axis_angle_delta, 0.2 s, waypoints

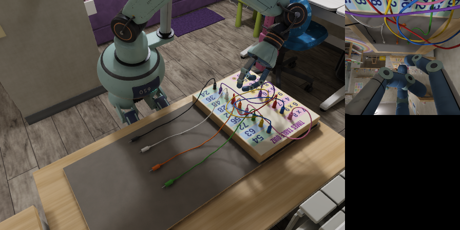R 484 141 199, 6 -74 -67, 90 -26 36, 19, tips 0 28 102, 10 6 147, -10 6 146. Base. Camera 948 -387 780, -61 34 -72, 54 84 -7

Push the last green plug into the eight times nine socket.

position: 0.7 -4.1 0.1; rotation: -0.05 0.76 0.65 14.0; gripper: 1.9; thumb: 0.0 0.0 0.0; index: 0.0 0.0 0.0; middle: 0.0 0.0 0.0
base: 0.0 0.0 0.0
